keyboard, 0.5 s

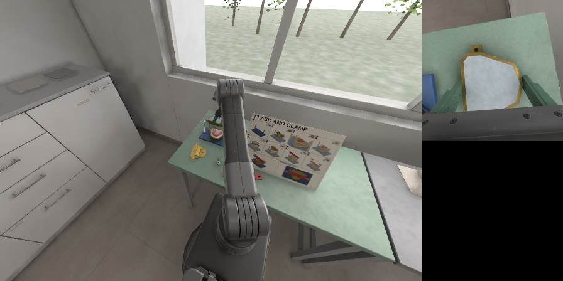R 44 688 873, -33 93 19, 50 0 87, 95. Base. Camera 1564, 0 73 68, 100 0 0

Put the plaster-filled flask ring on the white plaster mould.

> r18 q5 x10
